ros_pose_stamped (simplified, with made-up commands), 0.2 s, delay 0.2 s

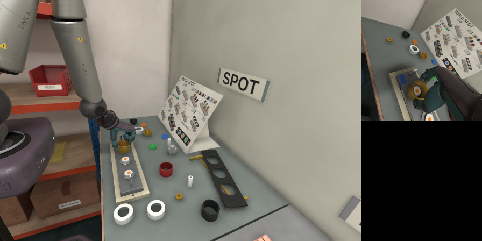R 365 155 60, 0 0 -100, 81 59 0, 46, tips 15 16 124, 23 78 126, 6 77 125, -10 40 65, -21 39 59. Base. Camera 320 -479 472, 40 81 -43, 91 -40 7
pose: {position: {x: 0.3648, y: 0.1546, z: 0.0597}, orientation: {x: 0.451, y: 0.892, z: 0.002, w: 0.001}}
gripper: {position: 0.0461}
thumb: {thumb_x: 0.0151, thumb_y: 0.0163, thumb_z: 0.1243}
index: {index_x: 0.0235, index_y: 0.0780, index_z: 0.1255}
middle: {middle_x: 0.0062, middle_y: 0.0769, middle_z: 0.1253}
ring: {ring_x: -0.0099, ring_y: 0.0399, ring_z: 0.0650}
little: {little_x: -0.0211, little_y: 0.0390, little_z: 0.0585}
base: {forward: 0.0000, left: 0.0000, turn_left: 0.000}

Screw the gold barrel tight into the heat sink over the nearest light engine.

pose: {position: {x: 0.3650, y: 0.1550, z: 0.0600}, orientation: {x: 0.598, y: 0.801, z: 0.001, w: 0.000}}
gripper: {position: 0.0303}
thumb: {thumb_x: 0.0171, thumb_y: 0.0448, thumb_z: 0.1178}
index: {index_x: 0.0225, index_y: 0.0635, index_z: 0.1230}
middle: {middle_x: 0.0060, middle_y: 0.0615, middle_z: 0.1212}
ring: {ring_x: -0.0098, ring_y: 0.0398, ring_z: 0.0609}
little: {little_x: -0.0202, little_y: 0.0391, little_z: 0.0550}
base: {forward: -0.0001, left: -0.0001, turn_left: 0.000}
